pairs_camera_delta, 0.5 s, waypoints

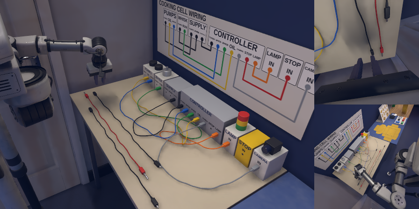R -289 -116 1273, -16 62 77, -87 27 -40, 24. Base. Camera 715, 0 -83 -56

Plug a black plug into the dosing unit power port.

position x=-36 y=+18 z=+40 rotation rx=+0.1 ry=-5.5 rz=-3.2 | base forward=+0 left=+0 turn_left=+0.0
